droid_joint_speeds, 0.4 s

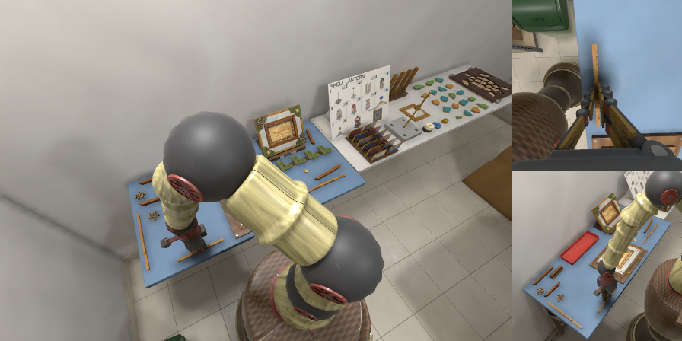R joints -32 4 44 112 0 19 127, 361 208 35, 0 0 -100, 100 -8 0, 8. Torso joints 267. Base. Camera 38 157 899, 50 -30 -81, -52 -86 0

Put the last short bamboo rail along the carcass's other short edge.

[0.33, -0.18, -0.13, 0.09, 0.01, 0.21, -1.31, 1.00, 0.000, 0.000, 0.000, 0.000]
